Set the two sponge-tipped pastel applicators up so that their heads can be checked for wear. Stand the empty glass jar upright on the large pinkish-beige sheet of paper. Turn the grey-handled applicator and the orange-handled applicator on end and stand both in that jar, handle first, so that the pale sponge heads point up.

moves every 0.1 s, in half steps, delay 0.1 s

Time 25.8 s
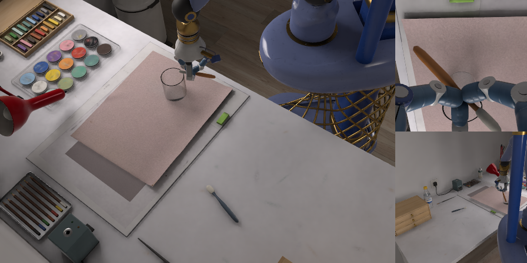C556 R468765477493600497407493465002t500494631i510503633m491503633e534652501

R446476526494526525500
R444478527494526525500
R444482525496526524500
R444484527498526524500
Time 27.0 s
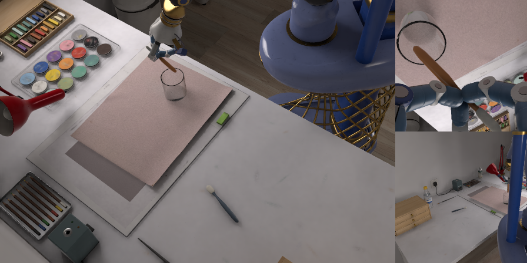C556 R446758487461592499408461499002t500494631i510503633m491504633e534652499

R504556501
R504564499
R504562501
R504556501
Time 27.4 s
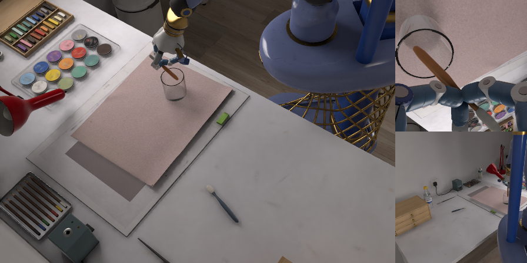C556 R447771487461592499408461499002t500494631i510503633m491503633e528656496

R504548501
R502540500
R502528500
R502518500
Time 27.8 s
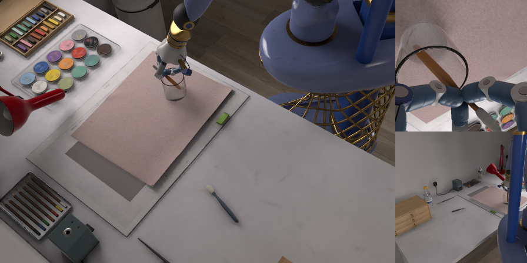C556 R447781487461592499408461499001t500494631i510503633m491503633e522660495

hold
R500502500
hold
hold
Rt500503498i491497494
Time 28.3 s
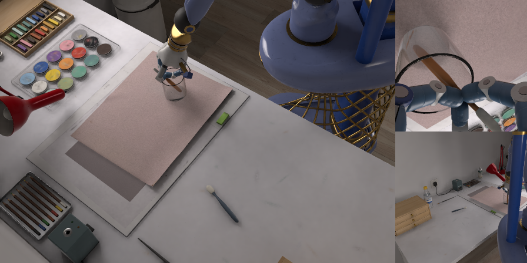C556 R447783487461592499408461499001t500494631i510503633m491503633e522661494

Rt500499499i495499496m505499496
Rt500493501i501503498m498502498
Rt500489502i505505500m494505500
Ri506506500m493506500
hold
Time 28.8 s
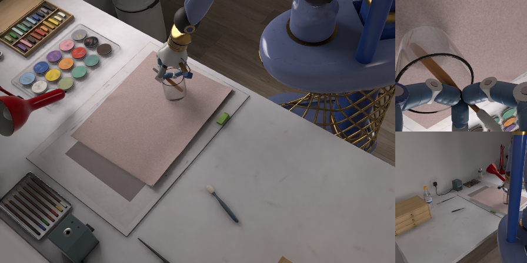C556 R447783487461592499408461499012t500485632i512506632m488506632e522661494

Rt500498500
hold
hold
hold
R504478499501500496500t500498500i502501500m499501500
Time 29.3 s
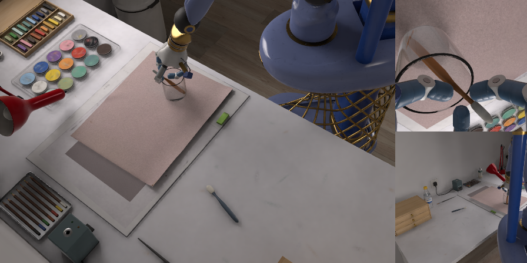C556 R447783487461592499408461499021t500482633i516509632m484509632e522660494

R511458499500500492500
R517442492500502485500
R519438480501506482500m499500500
R524448454500512477500
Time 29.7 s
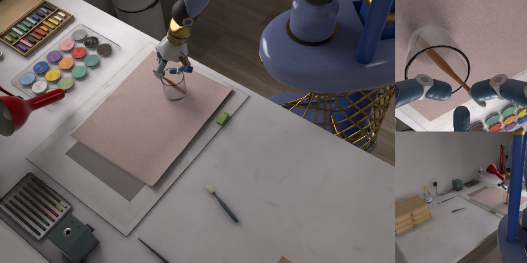C556 R450773486468595499405468500024t500480632i517510632m483510632e529656496

R528464429500518475500
R530484413498524475500
R533498403496526474500
R532512405494528474500
